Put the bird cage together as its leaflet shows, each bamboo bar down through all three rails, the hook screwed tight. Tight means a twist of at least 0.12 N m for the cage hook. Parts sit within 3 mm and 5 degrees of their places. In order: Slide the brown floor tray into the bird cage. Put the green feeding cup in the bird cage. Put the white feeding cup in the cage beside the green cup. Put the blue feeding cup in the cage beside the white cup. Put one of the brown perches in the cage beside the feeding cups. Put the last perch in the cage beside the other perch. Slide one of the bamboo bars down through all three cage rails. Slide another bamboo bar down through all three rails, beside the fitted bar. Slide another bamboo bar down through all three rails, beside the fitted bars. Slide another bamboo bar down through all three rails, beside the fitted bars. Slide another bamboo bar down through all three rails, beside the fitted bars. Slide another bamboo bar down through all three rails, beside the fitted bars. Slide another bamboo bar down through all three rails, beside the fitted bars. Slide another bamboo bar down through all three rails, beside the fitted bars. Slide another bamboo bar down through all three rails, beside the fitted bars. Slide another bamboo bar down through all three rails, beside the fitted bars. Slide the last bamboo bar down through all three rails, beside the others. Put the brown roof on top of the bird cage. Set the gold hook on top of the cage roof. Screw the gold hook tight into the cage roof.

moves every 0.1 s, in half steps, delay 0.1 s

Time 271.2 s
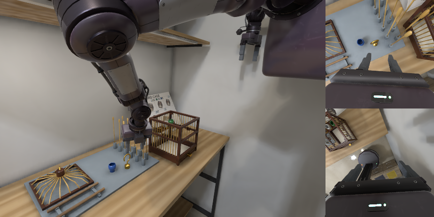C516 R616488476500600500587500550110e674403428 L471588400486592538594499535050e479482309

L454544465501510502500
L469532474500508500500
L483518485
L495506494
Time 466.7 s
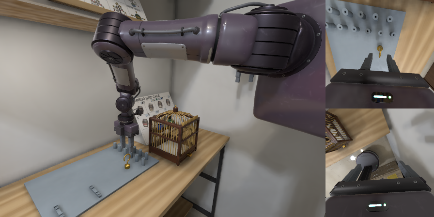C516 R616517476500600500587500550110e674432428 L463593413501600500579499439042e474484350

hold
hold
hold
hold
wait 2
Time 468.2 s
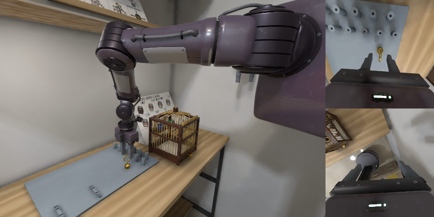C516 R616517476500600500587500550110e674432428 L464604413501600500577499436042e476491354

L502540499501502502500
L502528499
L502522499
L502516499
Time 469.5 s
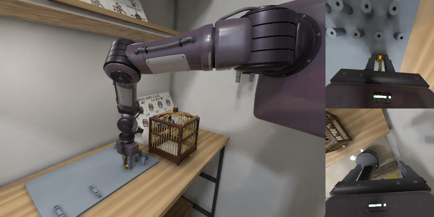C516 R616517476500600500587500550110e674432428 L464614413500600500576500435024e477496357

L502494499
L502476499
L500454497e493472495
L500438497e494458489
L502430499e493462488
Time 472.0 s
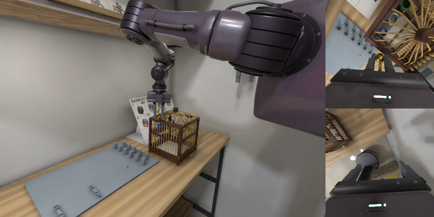C516 R616517477500600500587500550110e675432428 L501559442500600500600500503024e489465373

L564440544500466500500e556460544
L561444544500466500500e559464542
L555454540502468499500e555476540
L548468534502472499500e550484534
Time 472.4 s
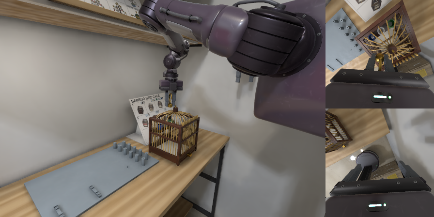C516 R616517477500600500587500550110e675431428 L515546453500600500595500530024e501457382

L528498519500484500500e533500525
L509520505500494500500e513512516
L500518497
hold
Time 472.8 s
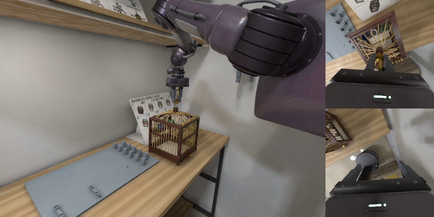C516 R617517477500600500587500550110e674431428 L521546457500600499592500540024e505458385

hold
L500498497
L500498497
hold
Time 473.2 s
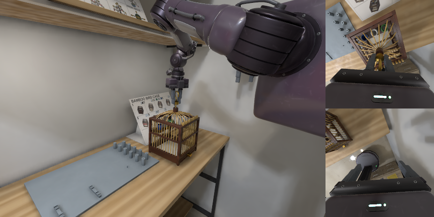C516 R616517477500600500587500550110e675431428 L520547457500600500592500540024e505458385

hold
hold
hold
L497500497502500499500
L496502498
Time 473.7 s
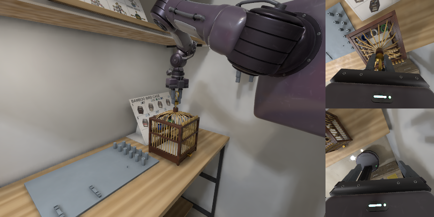C516 R616517477500600500587500550110e675431428 L520547457500600500592500540024e505458385

hold
L499500496
L499502496
L499506496
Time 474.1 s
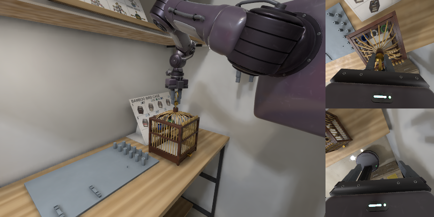C516 R616517477500600500587500550110e675431428 L520548457501600500592499540024e504458385

L499508496
L499508496
L499510496
L499510496
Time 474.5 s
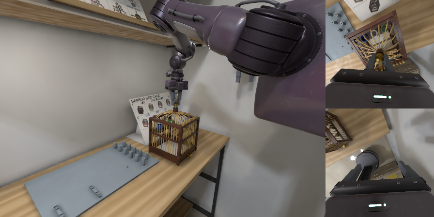C516 R616517477500600500587500550110e675431428 L520550457501600500592499540024e504460386

hold
hold
hold
hold
L500500497502544499500
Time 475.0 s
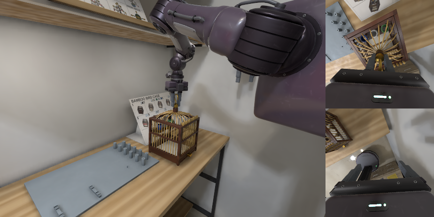C516 R616517477500600500587500550110e675431428 L520551457500600500592500540024e504460386

L500500497503588500500
L500500497503600500500e518476501
L501500494500600500500
L499500496501602502500e513490503
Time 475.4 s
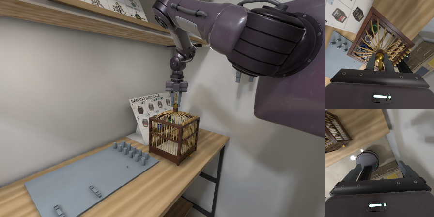C516 R617517476500600500587500550110e674432428 L520551457501600500595499469024e507455385

L499500496501602502500e503502503
L499500496501602502500
L499500496501602502500e503502503
L499500496503602500500e498510504
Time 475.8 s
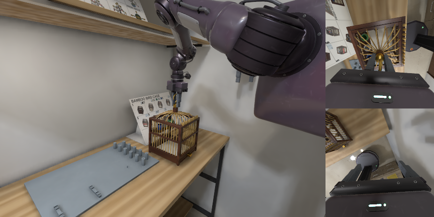C516 R616517477500600500587500550110e674431428 L520551457501600500546500411024e507454385

L497500497503602500500
L497500497503602500500e504502505
L497500497503602500500e498508504
L497500497503602500500e498508504
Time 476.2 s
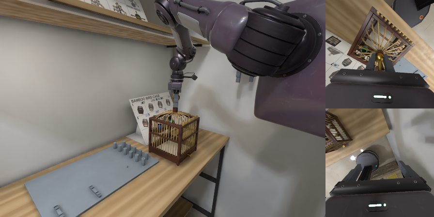C516 R617517477500600500587500550110e674432428 L520551456501600500469500405024e507454385

L500500497503602500500e500506503
L499500498503602500500e501504502
L499500498503596500500
L499500498503560500500e501502502
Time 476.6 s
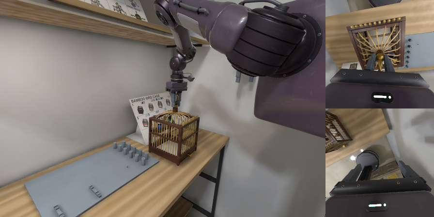C516 R616517476500600500587500550110e674432428 L520551456500600499412500452024e508454385

hold
hold
L500500497502500499500
L500500497502500499530
hold
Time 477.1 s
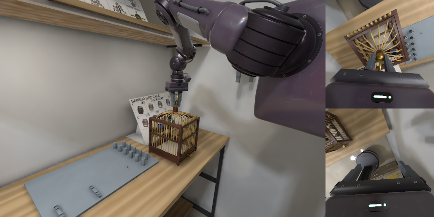C516 R616517477500600500587500550110e674432428 L520551456500600500408500461024e507454385

hold
hold
hold
hold
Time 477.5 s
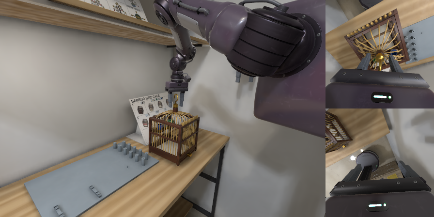C516 R616517477500600500587500550110e674432428 L520551456501600500408501461054e507454385

L499498496500492500500
L499500498500456500500
L499500498500418500500
L499500496500400500500
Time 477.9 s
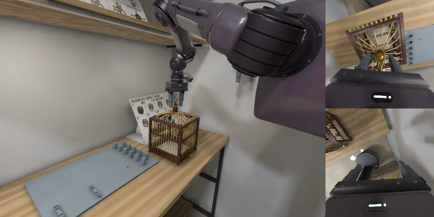C516 R617517477500600500587500550110e675432428 L520551457501600500426501433054e505457385

L499498496500398500500
L499498496499400498500e492526506
L499500496499398498500e497518505
L499500496500398500500e502508506
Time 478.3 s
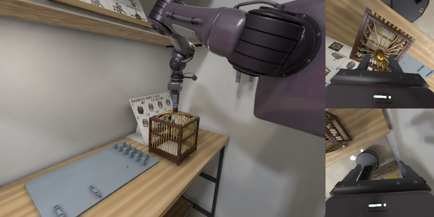C516 R616517477500600500587500550110e675432428 L520551456501600500495500400054e503462385

L499498496500398500500e505504506
L499498496499398498500e504504505
L499498496499398498500e507502505
L499500496499398498500e507502505
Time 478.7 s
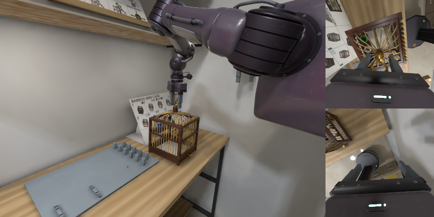C516 R616517477500600500587500550110e675432428 L520551456501600500567500426054e502462385

L500500497500398500500e507500505
L500498497500398500500e505502506
L500498497500398500500e504504505
L499500496499398498500e504506505
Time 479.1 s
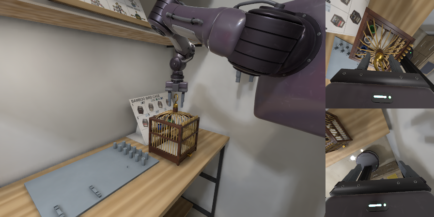C516 R616517477500600500587500550110e675431428 L520551456500600501600500495054e503462385

L499500496499406498500e503506503
L497498497500442500500
L497498497500480500500
hold
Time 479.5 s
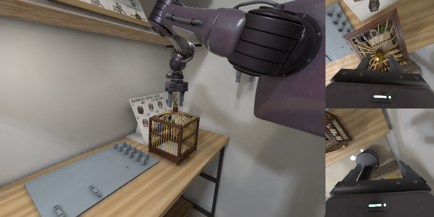C516 R616517477500600500587500550110e675432428 L520551457500600500592500540054e503462386

L502498496502500499467
hold
hold
hold
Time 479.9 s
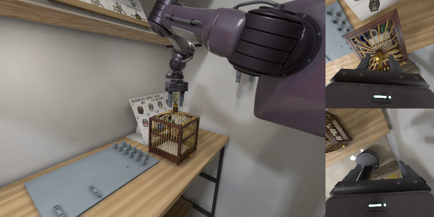C516 R616517477500600500587500550110e675432428 L520551456501600501592499540040e502462385

hold
hold
L499498496500508500500
L499500496500544500496
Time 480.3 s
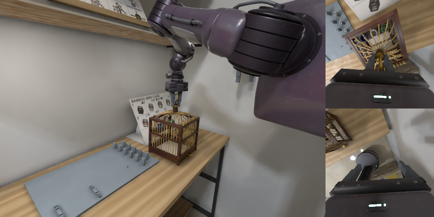C516 R616517477500600500587500550110e675432428 L520551456501600501592499538025e502462385

L499500496501582502500
L500500497501598502500e518478503
L500500497501602502500
L500500497501602502500
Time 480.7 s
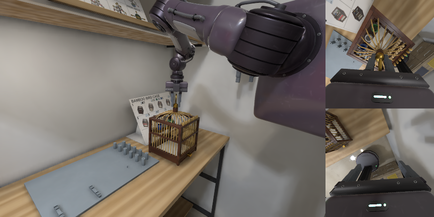C516 R616517476500600500587500550110e675432428 L520551456501600501595499470024e505458385

L500500497501602502500
L500500497501602502500
L499500496501602502500e505500503
L499500496501602502500
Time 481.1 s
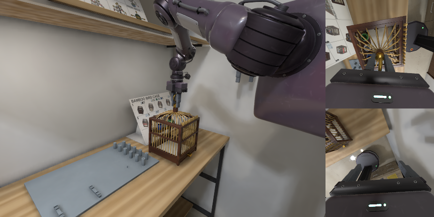C516 R616517477500600500587500550110e674432428 L520551456501600500546500411024e507455385

L499500496501602502500e504502505
L499500496501602502500e499508506
L499500496502602499500e498510504
L499500496502602499500e501506504
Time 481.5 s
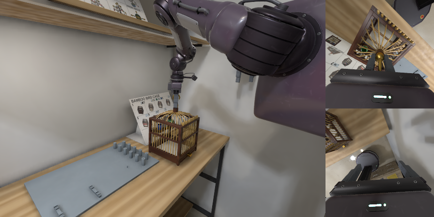C516 R616517477500600500587500550110e675432428 L520551457501600500469500405024e507455385

L499500496501602502500e504504505
L499500496501602502500e504504505
L499500496501594502500
L499500496500560500500
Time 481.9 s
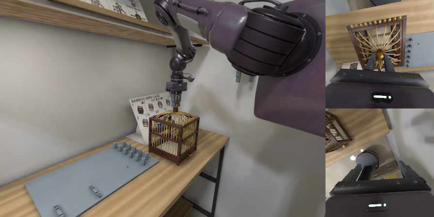C516 R616517477500600500587500550110e675431428 L520551457500600500412500452024e507454385

hold
hold
hold
L499500496502500499530
hold
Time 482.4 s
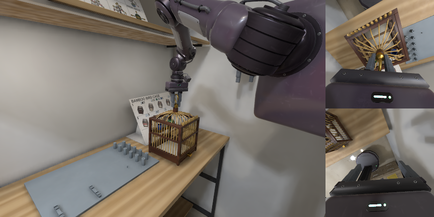C516 R616517477500600500587500550110e675431428 L520551457500600500408500461024e508453385

L499500496500500500500
hold
hold
hold
